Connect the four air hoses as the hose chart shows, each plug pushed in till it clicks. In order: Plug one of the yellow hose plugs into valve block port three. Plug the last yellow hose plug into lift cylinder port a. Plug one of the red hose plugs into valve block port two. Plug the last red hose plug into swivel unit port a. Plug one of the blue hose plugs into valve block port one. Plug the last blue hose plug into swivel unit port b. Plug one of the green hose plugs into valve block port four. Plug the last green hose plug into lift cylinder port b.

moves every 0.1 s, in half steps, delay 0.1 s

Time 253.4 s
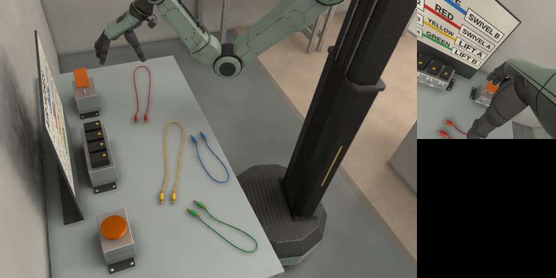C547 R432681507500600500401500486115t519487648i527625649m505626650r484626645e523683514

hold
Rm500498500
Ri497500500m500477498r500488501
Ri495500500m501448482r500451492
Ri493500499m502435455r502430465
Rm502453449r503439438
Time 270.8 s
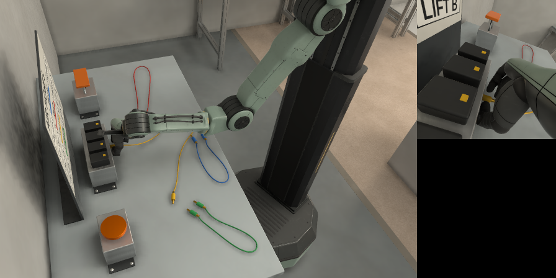C547 R424745462470595490474502597013t522534628i523579630m508552589r486548580e531706472

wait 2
R502498501
R504490502
R508482502
R520468508500496500500
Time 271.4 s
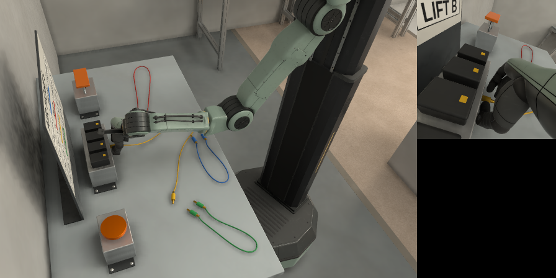C547 R424744462470595490474502597013t522534628i523579630m508552589r486548580e531706472

R536458512500490500500
R554460508500480500500
R564470498500468500500
R567488476501458503500
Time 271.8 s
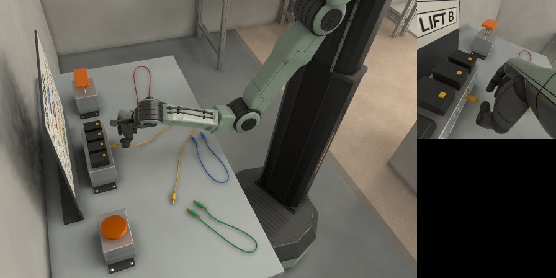C547 R434736463472595486463502593013t522534628i523579630m508552589r486548580e538711475

R564502457501450503500
R560510446499448502500
R559512443497446501500
R561510444497446501500
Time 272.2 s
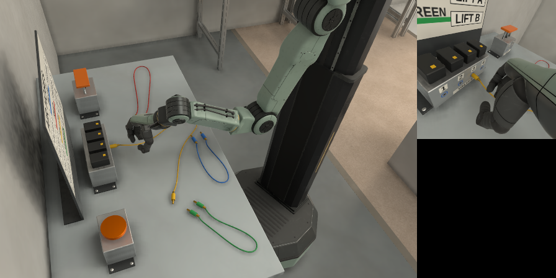C547 R448736454477594477431501573013t522534628i523579630m508552589r486548580e554718480

R561510444496446503500
R559510443496446503500
R559512443496446503500
R559512443496448503500
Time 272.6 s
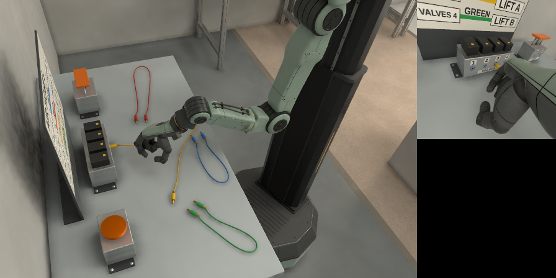C547 R462738441487594468408500539013t522534628i523579630m508552589r486548580e567722486

R558514442496450500500
R557518444496458500500
R553524447496466500500
R542522459498476499500
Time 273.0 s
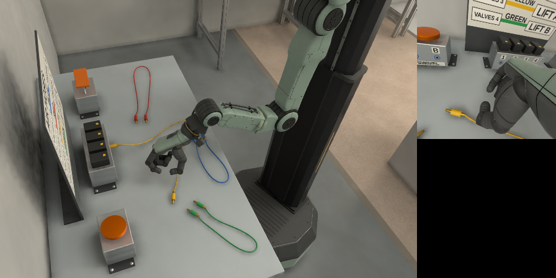C547 R476741429498593464400500506013t522534628i523579630m508552589r486548580e576723490

R527516474498486499500
R514508487
R505502496
hold
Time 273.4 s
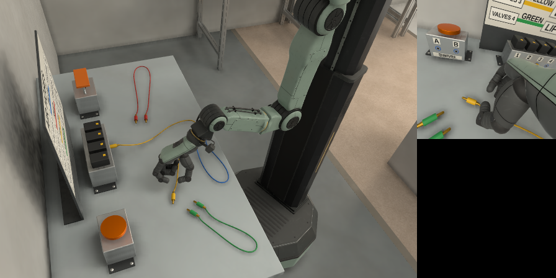C547 R481744424501593463400500497013t522534628i523579630m508552589r486548580e579723492

hold
R499512493
R498524483500498500500
R500534475
R499538472
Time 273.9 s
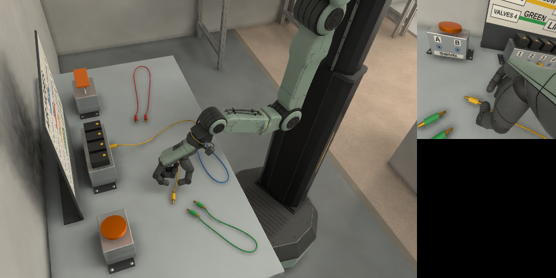C547 R481747422502593463400500496013t522534628i523579630m508552589r486548580e579723491

R500536479
R501528489t500501500i500498500
R500520496t500505500i500495500
R499514497
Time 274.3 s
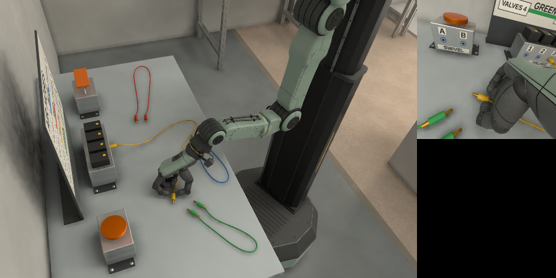C547 R481754417502593463400500496013t522534628i523579630m508552589r486548580e579723491

Ri500495500
Ri501495500
Ri501495500
Rt500501501i501495500
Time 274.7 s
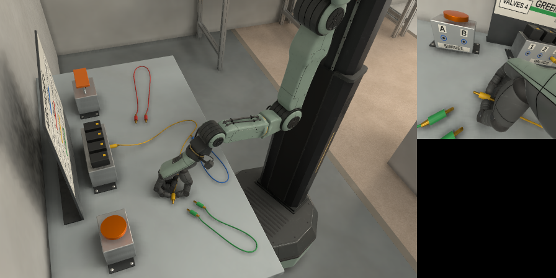C547 R481756417502593463400500496005t522539628i524573631m508552589r486548580e579723491

Rt500502501i500495500
Rt500503501i500495500
Rt500501500i500499499
Rt500505498i501495497m500500497r500500497
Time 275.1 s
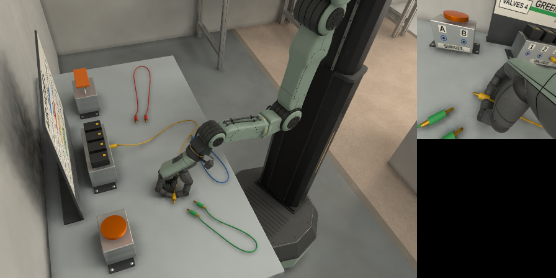C547 R481755417502593463400500496002t522539629i524568631m508552589r486548580e579723491

Rt501509495i502492494m500500496r500500496
Rt501509496i502491495
R499500502t501510496i502490495m500500496r500500497
R499494502m500500496r500500497
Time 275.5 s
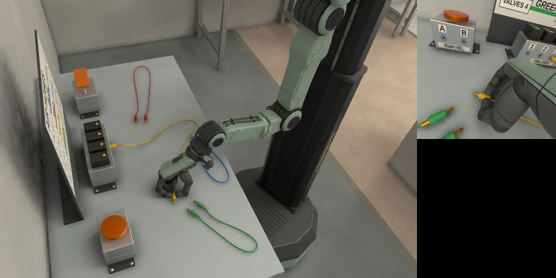C547 R481756417502593463400500496000t523541627i525567630m508552586r486548576e579723491

R499486502t500508497i501492496m500500496r500500497
R501478503t500505499i500495498m500500496r500501497
R502464505t500504499i500496498m500500496r500501497
R499454506500498500500t501504499r500501497
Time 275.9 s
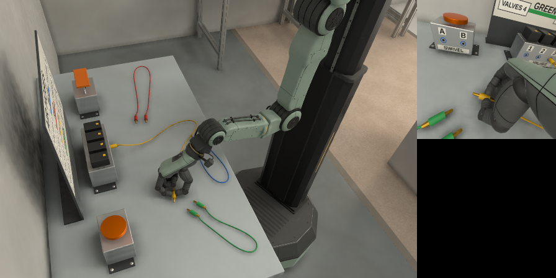C547 R481753418502593463400500496000t522541628i525567630m508553581r486549573e579723491

R500460504m500500497r500501497
R501472503m500501497r500501497
R499486502r500501498
Rm500501499r500502498
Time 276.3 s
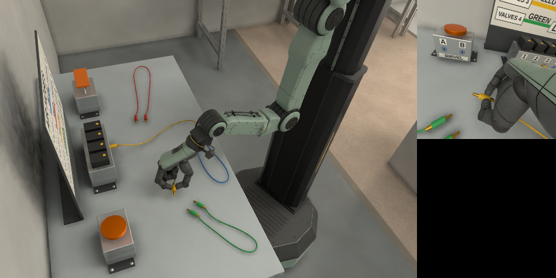C547 R481745419502593463400500495001t522540628i525567631m508553577r486550569e577723490

R500500500
hold
R498498504500502500500
R492498520500506500500
R482496543500512500500
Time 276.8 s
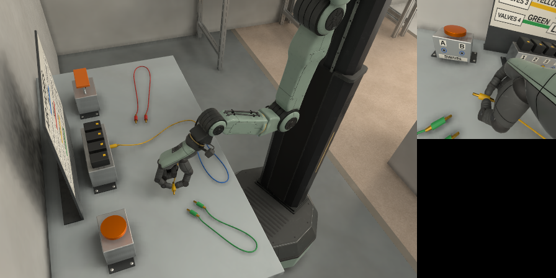C547 R481744419502593463400500496001t522540628i525567631m508554576r486552567e577723490

R469492572500520500500
R458488598500528500500
R451488610501532498500t501505498
R451488610501534498500t501506497i501494497
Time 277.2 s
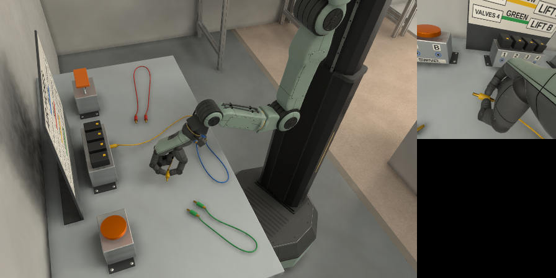C547 R474742434496593462401500510001t522540628i525567631m508554576r486552567e578723491

R449488609500534500500t501508497i501493497
R448492611502532501500t501509496i501492496
R447498610503532499500i502491495
R443500608503534499500t502510495i502490494
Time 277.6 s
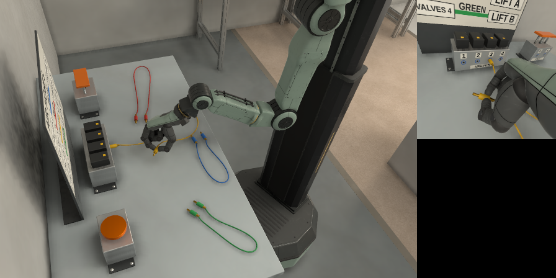C547 R462740458488592464406501534000t522541628i525567631m508554576r486552567e575723492

R443504608503534499500
R441504607502534501500t502511495i502489495
R441504607502534501500
R443504608503534499500
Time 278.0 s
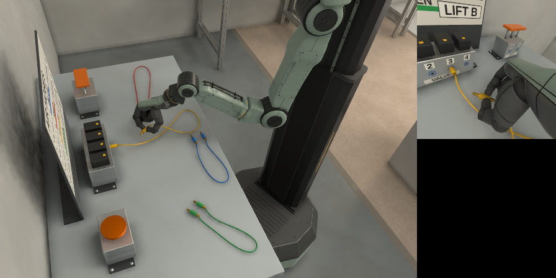C547 R448741482480593468417502556000t522541628i525567630m508554576r486552567e566722493

R443504608503534499500
R441504607502534501500
R441504607502534501500
R441504607504534502500
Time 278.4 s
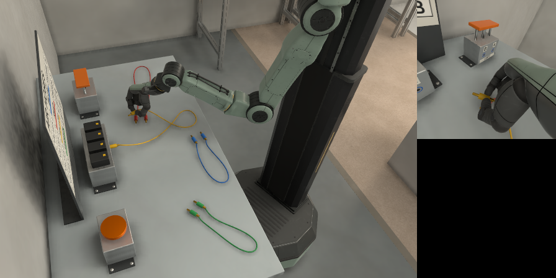C547 R435742506474593473434503575000t522541628i525566631m508554576r486552567e554719496

R442504605502532501500
R442504605503532499500
R439506599503532499500
R436510586502528501500
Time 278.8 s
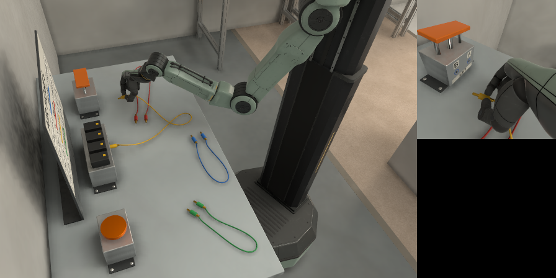C547 R422743530469593481454503589000t522541628i525566631m508554576r486552567e539713501

R437512564502522501500
R440512536502514501500
R454508514504508502500
R471502498
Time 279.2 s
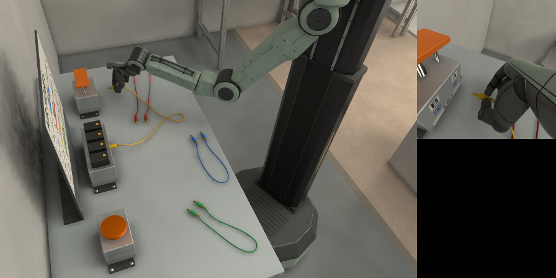C547 R408746544466593486469503595000t522541628i525566631m508554576r486552567e524703507

R488498493
R497498496t501510496i502491495
Rt501506498i501494497
Rt501505498i501495497
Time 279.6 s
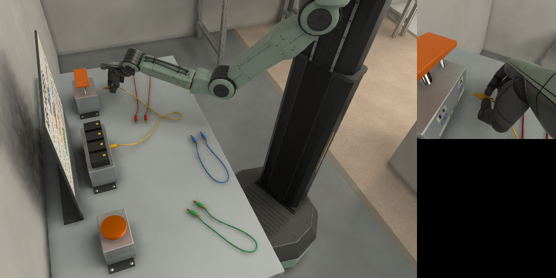C547 R404746544466593487471502596000t522541628i525566631m508554576r486552567e521701506

hold
hold
hold
R499500497
hold
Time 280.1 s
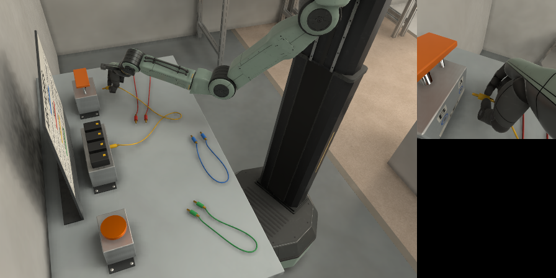C547 R404746544465593488471502596000t522541629i525567631m508554576r486552567e521701506

hold
hold
R490496497t501505498i501496498
R481496492t501504498m500500501r500499501
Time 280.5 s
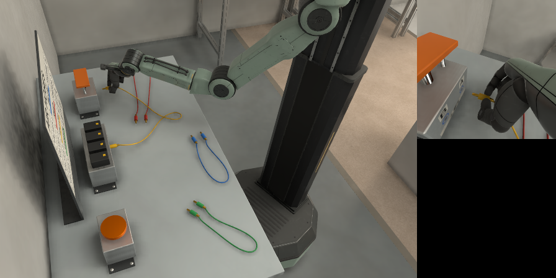C547 R404746544465593488471502596000t522541629i525567631m508554576r486552567e521701506

R476496490499502497500i500497499m500500502r500499502
R476498490i500496498m500499503r500498504
R479496493t501507497i501493496m500499503
R485498494500502500500t501510496i502491495m500500501r500500501
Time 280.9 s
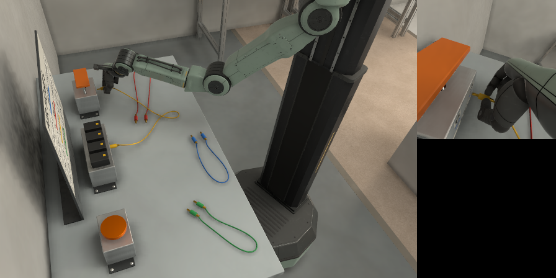C547 R399746542467593488472503596000t523541628i524567631m508553578r486550570e516697506

R487496495502504501500i502491495m500501499r500501498
R487500495502504501500i502491495m500501497
R483500493500504500500t502511495i502490494r500501498
R481498492t503513494i502488493
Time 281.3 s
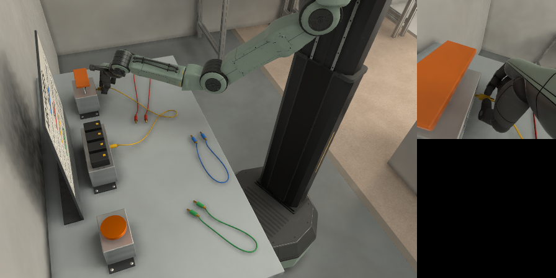C547 R396745541466593489474502597000t521541628i525567631m508554577r486551569e513694505

R481498492t504515493i502486492
R478498491t504517492i502484491
R476498490t506519490i503482489
R478500491t506521489i504481488
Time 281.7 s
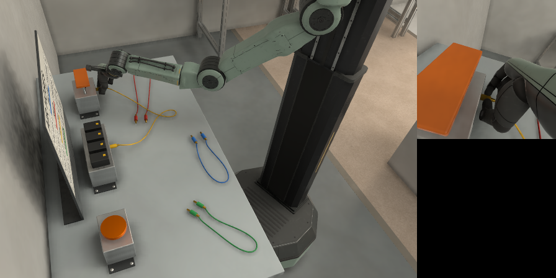C547 R394745540466594489475502597000t519542628i525566631m508554576r486552568e510691505

Rt506520490i504480487r500500499
hold
hold
R495498497
R504498502t505515493i503485491
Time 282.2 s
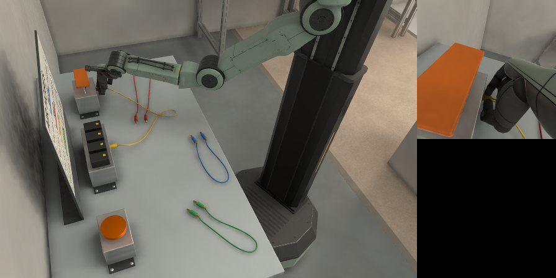C547 R393746540466594489475502597000t518542628i525566631m508554576r486552567e509690505

R504498502t501505498i501494497
R504498502t499500500i500500499
Rt499499500i499501500
Rt500499499
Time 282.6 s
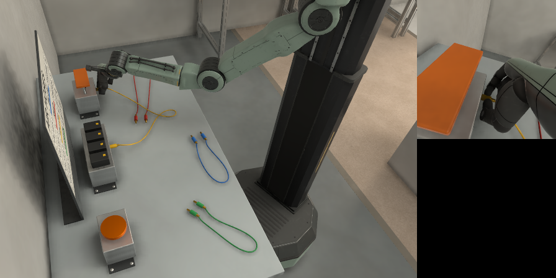C547 R394745540466593489475502597000t519542628i525567632m508554576r486552567e510692505

Rt500499499i500501499
Rt500497499i500503499
Rt501492500i499509499m500499504r500499504
Rt503490501i499511500m500499508r500497507
Rt503494501i499508500m500498509r500497509
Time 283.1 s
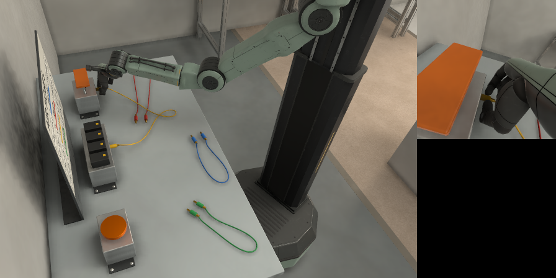C547 R394745540466593489475502597006t518537628i524572631m508554577r486551568e510692505

Rt502499501i499503500m500500507r500498508
R498500499t501503500m500500505
R496500498i500499500m500501504r500500503
hold
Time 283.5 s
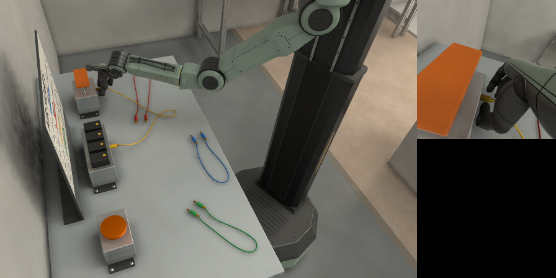C547 R394745540466593489475502597014t521532629i523579631m508552587r486548578e510691505

Rr500500501
Rt501500500
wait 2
R500498500
R502492501
R508482502500498500500
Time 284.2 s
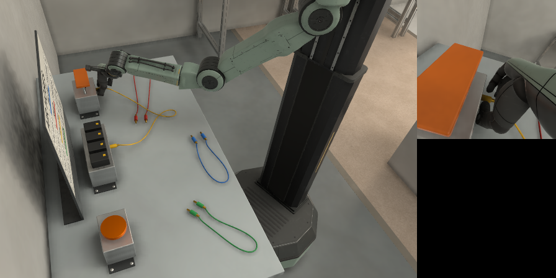C547 R393745540466593489475502597013t522534628i523579631m508553589r486548579e510691505

R523468508500496500500
R535456514500490500500
R547458514500478500500
R552468509498468499500
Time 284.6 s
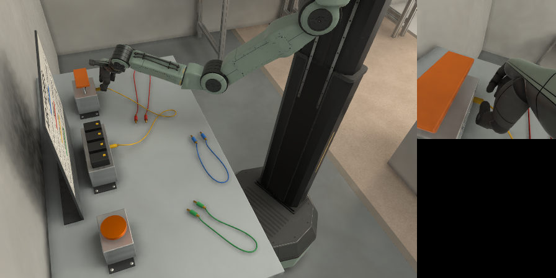C547 R398739542466593488471502596013t522534628i523579631m508553589r486548579e514695506

R542486497496458498500
R529498484496450498500
R524504476499448497500
R522506475499446497500
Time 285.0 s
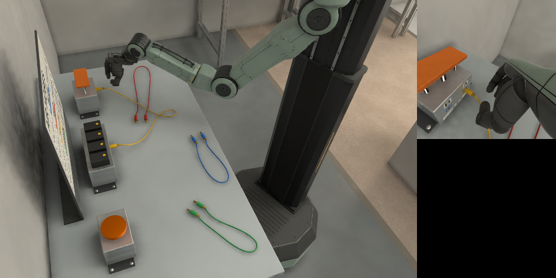C547 R408735541473594478444503583013t522534628i523579631m508553589r486548579e524703509

R522508475496446498500
R522506475496446498500
R522504475497446496500
R521506473497446496500
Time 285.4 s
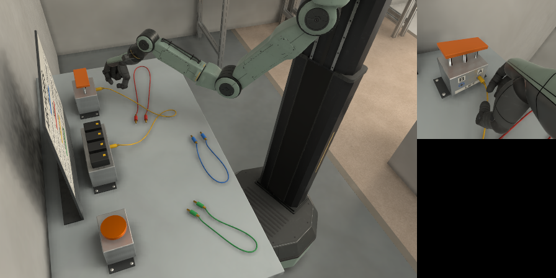C547 R413736535485594469416505554013t522534628i523579631m508553589r486548579e528705513

R520506474499446497500
R521506473499446497500
R521506473497448496500
R519506472499448497500
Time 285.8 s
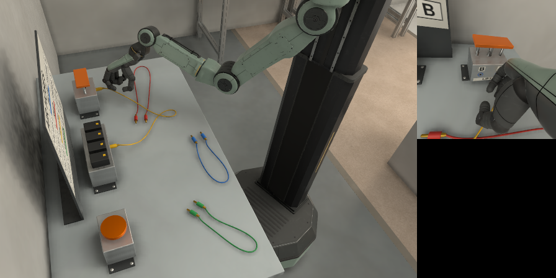C547 R419737529501594466401507516013t522534628i523579631m508553589r486548579e526703517

R522506471499448497500
R525508466499448497500
R533514459499454497500
R539520453500462496500
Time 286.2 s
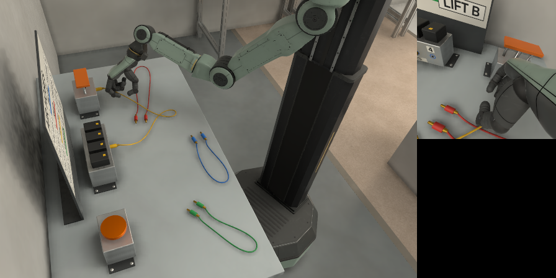C547 R424739523516594470403509476013t522534628i523579631m508553589r486548579e522699519

R535520460501472498500
R524514472500482500500
R512508486
hold
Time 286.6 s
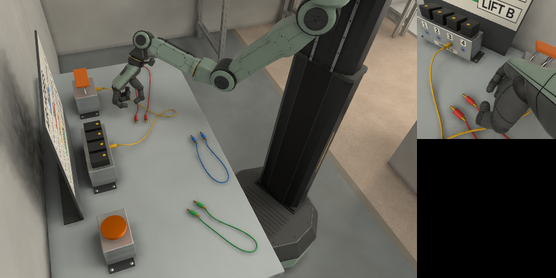C547 R432743514523594475411510456013t522534628i523579631m508553589r486548579e523701517

R500500500
hold
R501500498
R505510494501500498500
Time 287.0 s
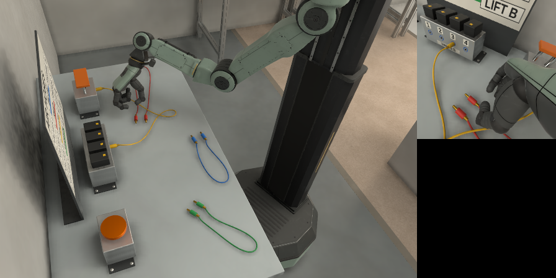C547 R432743514523594475411510455013t522534628i523579631m508553589r486548579e524701516

R509522487
R511534479
R512540477500498500500
R511536483
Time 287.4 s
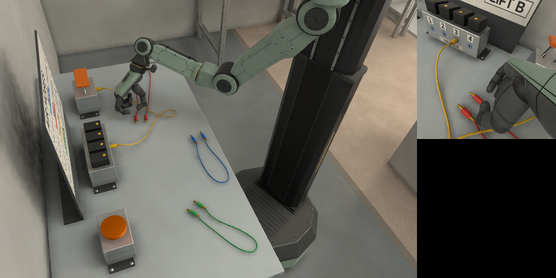C547 R435749511524594475412511455013t522534628i523579631m508553589r486548579e525703515

R507528490t500502500i500498500
R503522495t500505500i501495500
R501514498
Ri501495500
